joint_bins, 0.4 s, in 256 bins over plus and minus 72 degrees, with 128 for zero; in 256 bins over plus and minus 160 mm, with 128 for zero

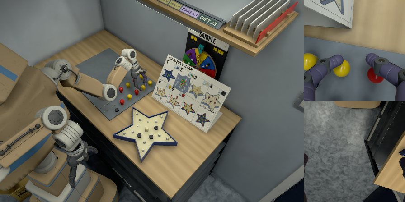R joints 129 -8 -99 79 -84 40 86, 347 -20 318, 0 0 -100, 0 100 0, 126, tips 0 -74 146, 0 74 147. L joints 30 21 82 88 -5 -114 4, 263 657 68, 41 -8 -91, -17 -99 1, 31, tips 0 24 146, 0 -24 147. Torso joints 581. Base. Camera 718 -253 1158, -25 58 -77, 91 41 1

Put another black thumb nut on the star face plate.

128 129 128 128 128 128 128 255 128 128 128 128 128 128 126 160 130 78 125 143 118 64 128 128 128 128 128 128 128 128 128 128
